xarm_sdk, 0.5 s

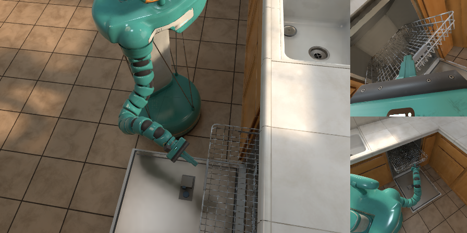R 713 -273 716, 93 29 -24, 19 -91 -37, 0. Camera 1096 -596 1925, -45 28 -85, 57 82 -4
arm.set_servo_cartesian([712.7, -273.2, 715.7, -122.7, -63.8, -42.5])
arm.set_gripper_position(0)

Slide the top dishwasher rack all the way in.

arm.set_servo_cartesian([712.6, -273.1, 667.9, -122.7, -63.8, -42.5])
